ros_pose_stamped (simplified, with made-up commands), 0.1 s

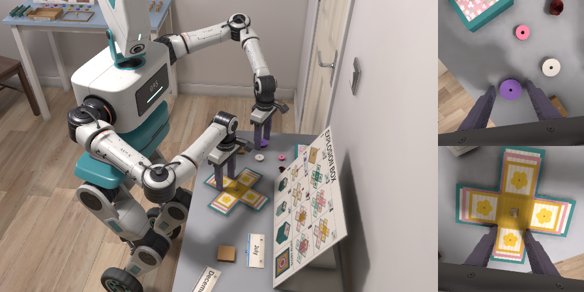R 415 -37 21, 0 0 -100, -24 -97 0, 56. L 464 224 14, 0 0 -100, -17 -98 0, 64. Base. Camera 792 -973 1046, -30 70 -65, 92 39 -1
right_pose: {position: {x: 0.4149, y: -0.0369, z: 0.0208}, orientation: {x: -0.992, y: 0.123, z: 0.001, w: 0.001}}
right_gripper: {position: 0.0559}
left_pose: {position: {x: 0.4642, y: 0.2244, z: 0.0145}, orientation: {x: 0.996, y: -0.087, z: 0.001, w: 0.001}}
left_gripper: {position: 0.0642}
base: {forward: 0.0000, left: 0.0000, turn_left: 0.000}

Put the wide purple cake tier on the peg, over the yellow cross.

right_gripper: {position: 0.0510}
left_pose: {position: {x: 0.4644, y: 0.2248, z: 0.0144}, orientation: {x: 0.996, y: -0.087, z: 0.001, w: 0.002}}
left_gripper: {position: 0.0372}
base: {forward: -0.0002, left: 0.0000, turn_left: 0.000}
